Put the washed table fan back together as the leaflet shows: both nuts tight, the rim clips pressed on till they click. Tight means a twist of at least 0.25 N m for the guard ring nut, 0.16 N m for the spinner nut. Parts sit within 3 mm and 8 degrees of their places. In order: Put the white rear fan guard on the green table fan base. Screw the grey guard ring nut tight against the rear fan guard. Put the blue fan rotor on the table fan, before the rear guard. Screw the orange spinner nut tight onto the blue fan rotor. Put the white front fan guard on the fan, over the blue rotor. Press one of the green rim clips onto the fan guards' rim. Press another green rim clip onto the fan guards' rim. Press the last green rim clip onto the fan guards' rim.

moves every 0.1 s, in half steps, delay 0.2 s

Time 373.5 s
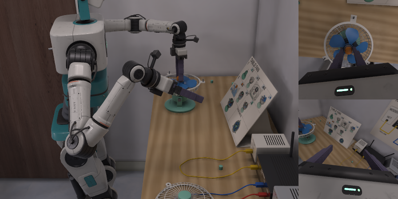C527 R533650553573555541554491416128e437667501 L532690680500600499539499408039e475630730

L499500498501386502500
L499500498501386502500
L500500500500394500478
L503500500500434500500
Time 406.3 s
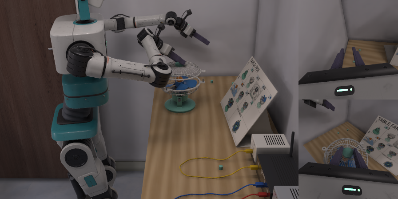C527 R534666680563565542556499417043e505638580 L577667754577560519523500403034e451633748

hold
R500518500e503492498
R500536500498500501500e504490495
R500540500e501500494
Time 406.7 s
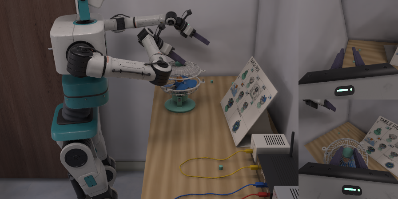C527 R534667681562565543557500418043e506638579 L577667754577560519523500403034e451633748

R499534498
R499528498
R500520500
R500518500
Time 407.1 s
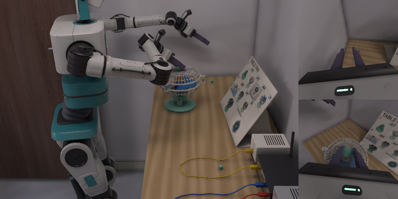C527 R534675680562566543557500418043e505639578 L577667754577560519523500403034e451633748

R500516500
R500516500
R500516500
R500510500
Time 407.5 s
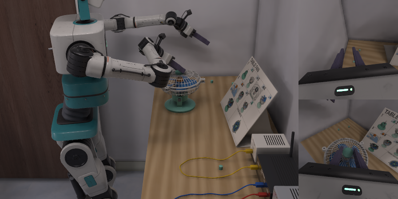C527 R534679680562566542557500418043e505641578 L577667754577560519523500403034e451633748

hold
hold
R500500500500500500515
hold
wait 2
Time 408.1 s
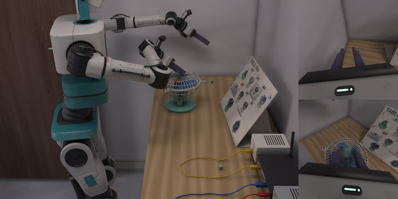C527 R534681680562566542557500418043e505642578 L577667754577560519523500403034e451633748

hold
hold
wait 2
R488484491 L500526497
R480466480500500500503 L500556493
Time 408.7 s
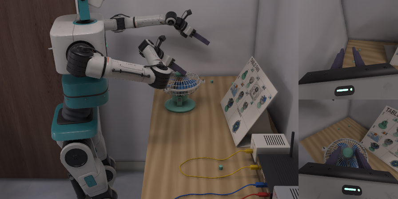C527 R534681681562566542557500418058e505642578 L577667754577560519523500403034e451633748

R490464463500496500500 L498582491498500501500
R507470445500492500494 L499596488
R529486431500488500500 L500606487501502502500
R544500425500484500488 L499608486
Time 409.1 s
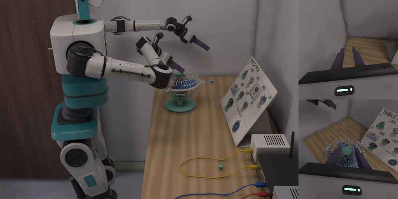C527 R531674674561566544558500419061e507639570 L577681753577561518523499403034e451639746

R548520424500484500500 L499606488
R547536426500484500495 L499600488498500501500e511536477
R545548429500484500500e480504403 L498580491e510526480
R541556435502480499495e475502412 L498554494
